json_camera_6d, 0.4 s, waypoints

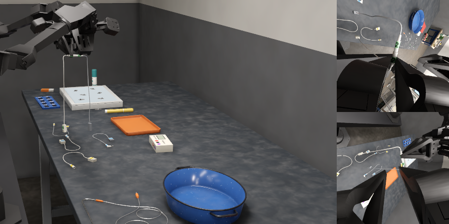R -293 -206 1816, -26 45 85, -21 -89 40, 24. L -334 -198 1904, 26 85 -46, 35 -53 -77, 7. Camera 649, 2 -96 -26
{"right": {"position": [-0.293, -0.206, 1.816], "rotation": [-0.941, 0.074, -0.330, -0.211, -0.891, 0.402], "gripper": 0.024}, "left": {"position": [-0.334, -0.198, 1.904], "rotation": [0.898, -0.040, 0.437, 0.352, -0.531, -0.771], "gripper": 0.007}}

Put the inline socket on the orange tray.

{"right": {"position": [-0.276, -0.172, 1.701], "rotation": [-0.939, 0.069, -0.337, -0.253, -0.801, 0.542], "gripper": 0.024}, "left": {"position": [-0.321, -0.212, 1.982], "rotation": [0.758, -0.024, 0.652, 0.589, -0.403, -0.700], "gripper": 0.003}}
